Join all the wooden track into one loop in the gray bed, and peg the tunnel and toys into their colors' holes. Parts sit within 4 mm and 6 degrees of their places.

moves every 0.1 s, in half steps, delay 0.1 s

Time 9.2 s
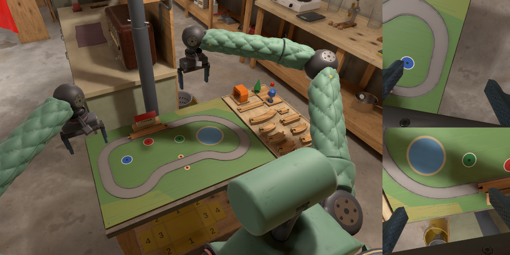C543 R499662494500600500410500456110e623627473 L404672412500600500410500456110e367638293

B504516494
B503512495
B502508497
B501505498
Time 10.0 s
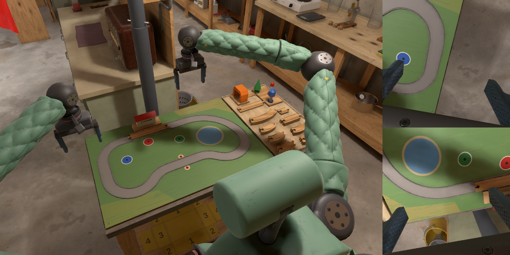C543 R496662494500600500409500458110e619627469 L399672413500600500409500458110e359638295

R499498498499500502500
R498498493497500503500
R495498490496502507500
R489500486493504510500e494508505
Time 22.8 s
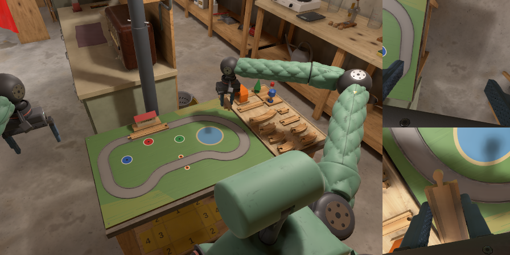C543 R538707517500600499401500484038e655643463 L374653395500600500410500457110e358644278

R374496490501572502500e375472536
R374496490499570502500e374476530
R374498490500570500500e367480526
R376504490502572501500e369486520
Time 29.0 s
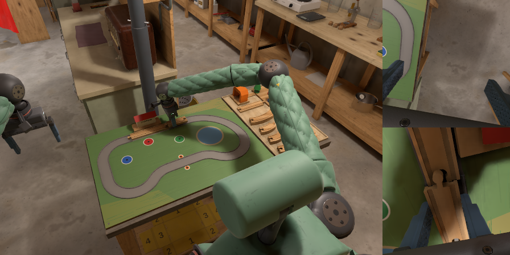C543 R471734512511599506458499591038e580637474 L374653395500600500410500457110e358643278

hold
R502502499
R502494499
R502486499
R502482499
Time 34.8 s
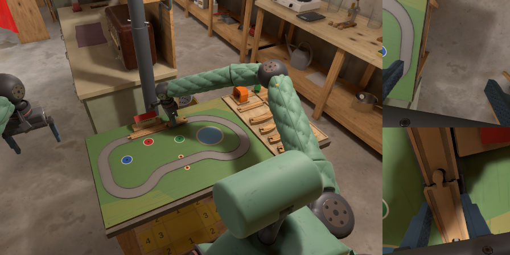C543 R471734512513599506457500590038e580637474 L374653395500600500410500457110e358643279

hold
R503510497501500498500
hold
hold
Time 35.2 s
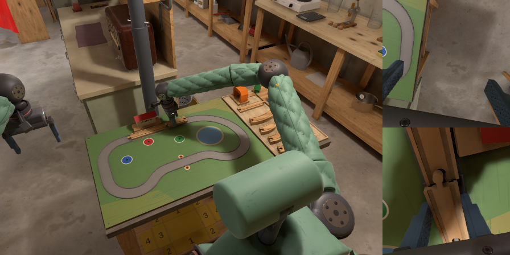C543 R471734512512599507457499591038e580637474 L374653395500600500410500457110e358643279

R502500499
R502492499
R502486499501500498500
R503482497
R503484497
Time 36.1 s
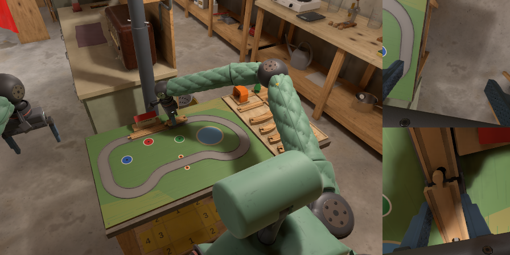C543 R471732512513599507457500590038e579636474 L374653395500600500410500457110e358644278

hold
R505500497502500499500
R505504497
R502506499501500498500
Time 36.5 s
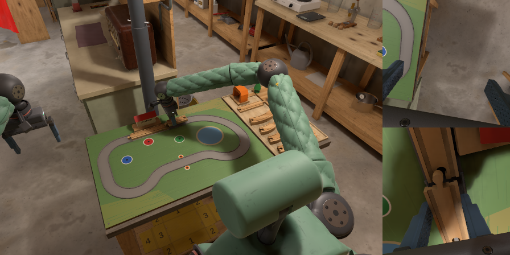C543 R471733512514599508457499590038e579636474 L374653395500600500410500457110e358644278

R502508501
R504506499
R505502497
R504502499
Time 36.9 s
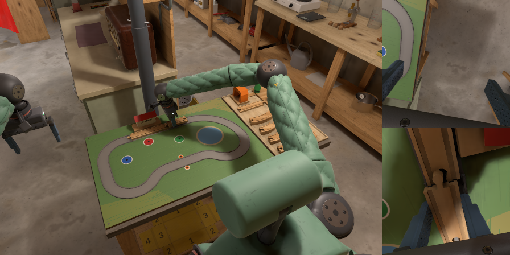C543 R471734512515599507457499590038e579637474 L374653395500600500410500457110e358643278

R504502501
hold
R501502502
R500502500
hold
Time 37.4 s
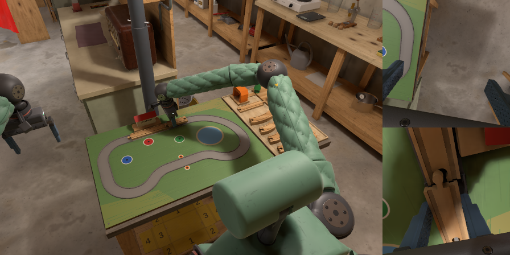C543 R471734512514599507457500590038e579637474 L374653395500600500410500457110e358643279

R501502496
R504502495
R503506497
R504510499
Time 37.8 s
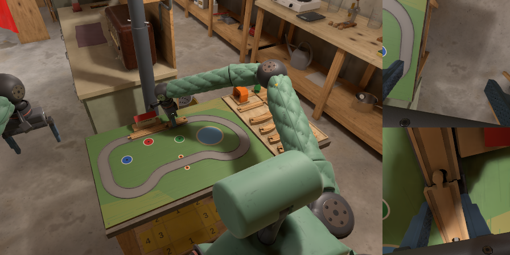C543 R471734512514599508458499591038e579637474 L374653395500600500410500457110e358644279

hold
hold
hold
R504502501
R504494501
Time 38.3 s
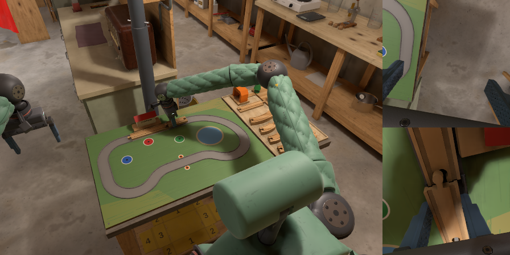C543 R471734512514599507457499590038e579637474 L374653395500600500410500457110e358643279

R502488499e482498497
R501482496
hold
hold
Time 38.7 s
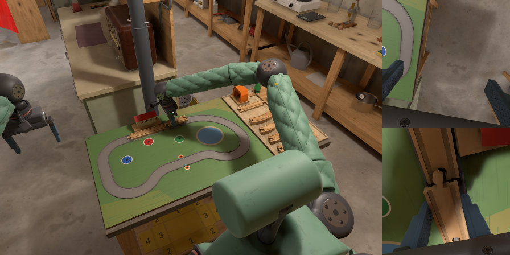C543 R471732512515599508457499590038e578635473 L374653395500600500410500457110e358643278

hold
hold
hold
R503498505
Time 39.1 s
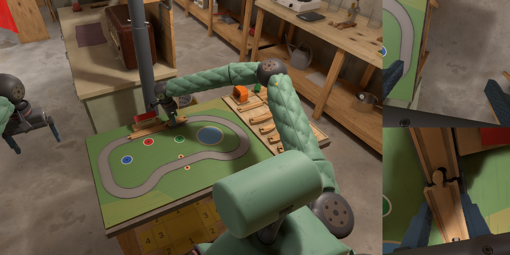C543 R471732512515599508457500590038e578635473 L374653395500600500410500457110e358643278

R502500507
R501506504501500498500
R502508501
R502510501
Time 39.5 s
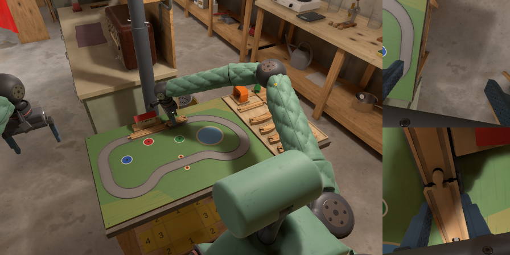C543 R471734513516598508457500590038e578636474 L374653395500600500410500457110e358643278

R502510501
R502506499
hold
hold
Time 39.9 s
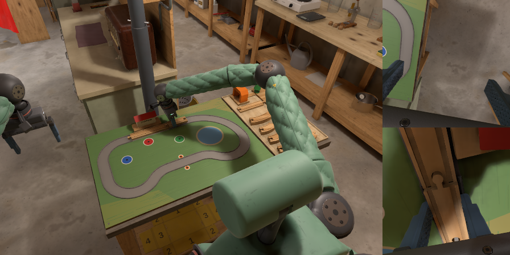C543 R471736513516598508457500590038e577638474 L374653395500600500410500457110e358643278

R501502498
R501506498501502502500
R501506498
R502502501499500502515
hold
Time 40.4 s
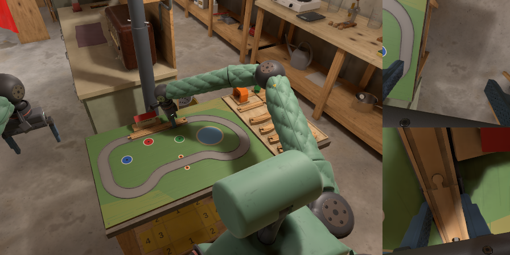C543 R471737513515599508458499591038e577638474 L374653395500600500410500457110e358643278

hold
hold
hold
R503498497
R505492497
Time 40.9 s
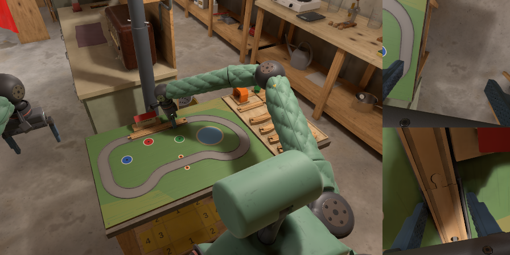C543 R471737513515599507458500591053e577638474 L374653395500600500410500457110e358643278

R504472499
R508452500500496500500e497488495
R525440501498484499500e514482496
R546434505496468499500e538482499
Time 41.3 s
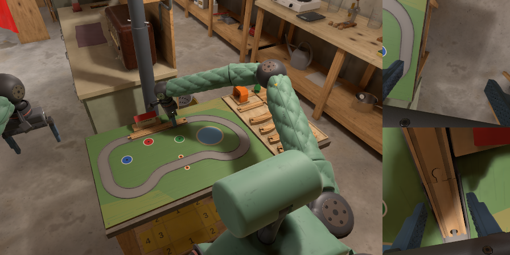C543 R471732513515599508457499590053e579636474 L374653395500600500410500457110e358643278

R572434509492450498500e564488502
R590438512488438499500e584496504
R602446515488430499500e594506505
R604460516488426497500e593512502
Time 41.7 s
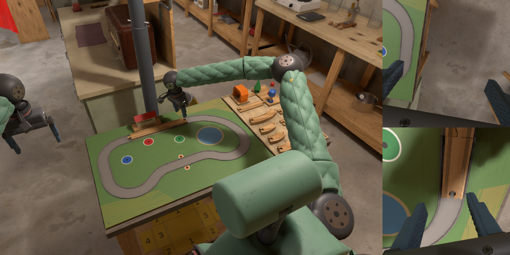C543 R485719515513599507429504570053e595631473 L374653395500600500410500457110e358643279

R608474515488422497500e594520500
R607488513488422499500e594526499
R604496514490424499500e590530497
R606498515490424497500e587532494
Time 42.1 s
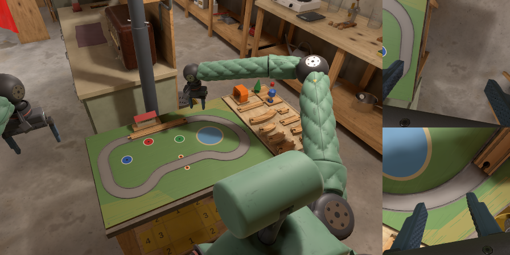C543 R507713518510599506403509521053e619633472 L374653395500600500410500457110e358644278

R608500515490422497500e586534490
R604500514492424500500e583534487
R606498515492422500500e584534483
R606498515492422500500e581534480
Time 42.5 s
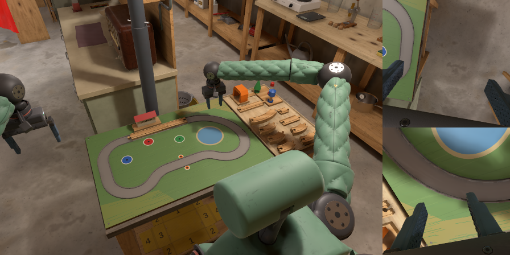C543 R529713521508600505407509465053e640639468 L374653395500600500410500457110e358644278

R606498515492424500500e575536478
R608498515494422500500e577532473
R604498514494422500500e571532471
R604498514494422500500e567536472
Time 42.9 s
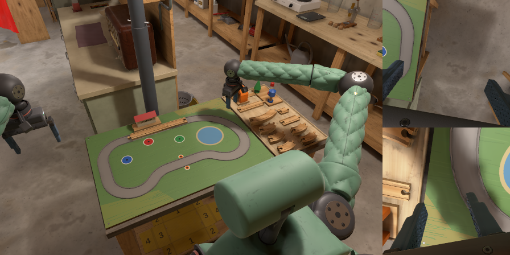C543 R552713524505600503441506419053e660646462 L374653395500600500410500457110e358644278

R606498515496422501500e565536469
R606498515496424501500e562530466
R605502512496424501500e558530465
R604506514498422501500e556534464
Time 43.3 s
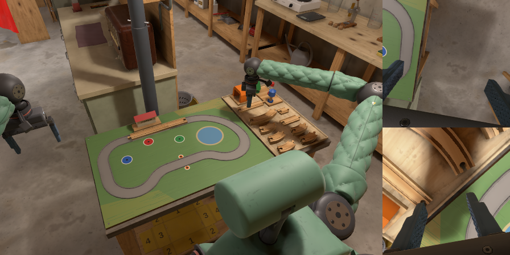C543 R574713527503600502494502400053e676653453 L374653395500600500410500457110e358644278

R606520515498422501500e552534465
R600532513498426501500
R586542511498436501500
R568548510499450502500
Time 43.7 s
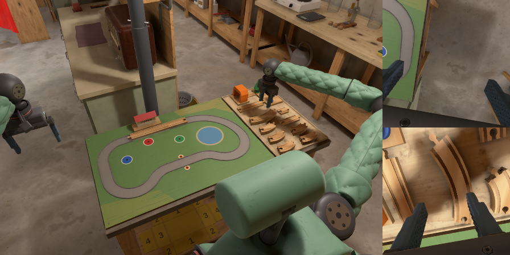C543 R596718530501600501548500412053e689660444 L375653395500600500410500457110e358644278

R540544506499468502500
R518536501500484500500
R505522497
R501510496
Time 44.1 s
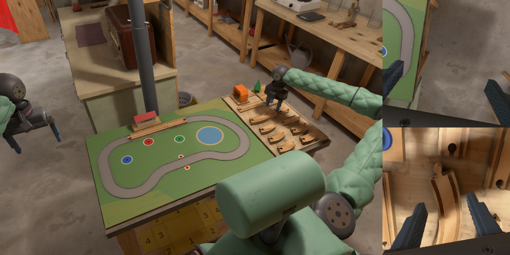C543 R606727532499600500569500428053e694666440 L375653395500600500410500457110e358644278

R501500498500500500500
hold
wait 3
R499496498
R497496497
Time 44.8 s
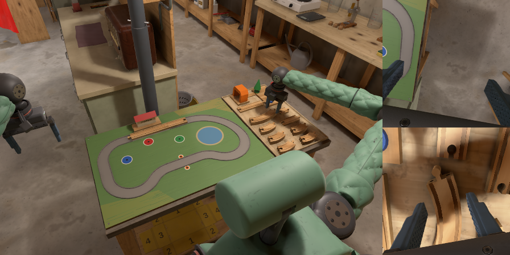C543 R607729532500600500570500428053e694667440 L375653395500600500410500457110e358644279

hold
hold
hold
R501508498
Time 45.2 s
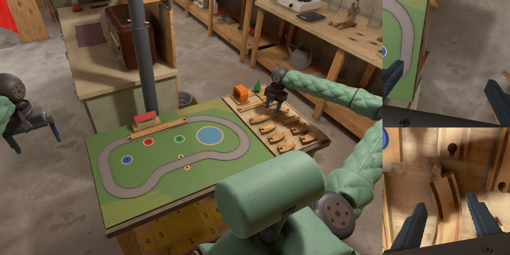C543 R606729532500600500570500428053e694667441 L375653395500600500410500457110e358644279

R501520498
R501528498e491496508
R501526498e488496511
R500514500
